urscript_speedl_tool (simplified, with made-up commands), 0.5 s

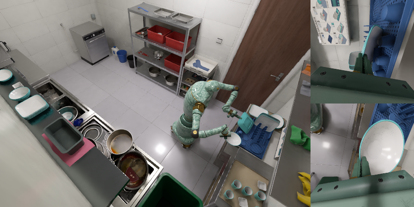R 787 1513 782, 40 92 -1, 91 -40 -13, 2. L 1077 1552 1073, 77 13 -62, 5 96 27, 3. Base. Camera 2499, 1 76 65, 100 -1 0

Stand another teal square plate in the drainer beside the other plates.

right: speedl(in_tool([0.000, 0.000, 0.000, 0.00, 0.00, 0.00]), a=5)
right: rq_move(255)
left: speedl(in_tool([-0.008, -0.087, -0.009, 0.01, 0.00, -0.01]), a=5)
left: rq_move(255)
set_base([0.000, 0.000, 0.000])
